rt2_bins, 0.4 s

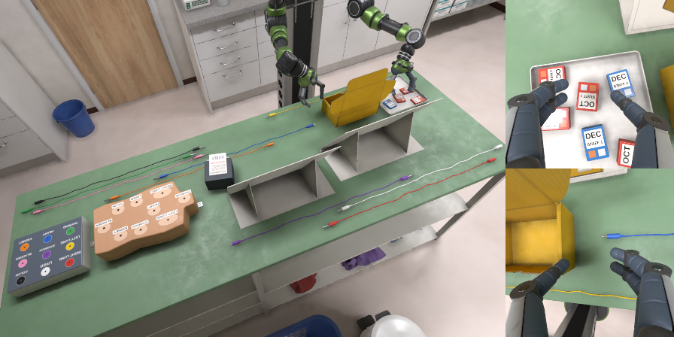R 461 -201 114, 38 17 -91, 6 -99 -16, 60, tips 0 -39 146, 12 38 146, -12 38 147. L 547 241 63, 51 -3 -86, -22 -97 -9, 62, tips 0 40 146, 12 -39 147, -12 -41 147. Base. Camera 1401 -783 1078, -57 14 -81, 36 93 -9

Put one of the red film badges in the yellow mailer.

0 127 128 128 129 129 128 133 128 128 128 128 128 128 128 128 128 128 128 128 128 128 128 147 128 126 128 128 130 128 128 132 128 128 128 128
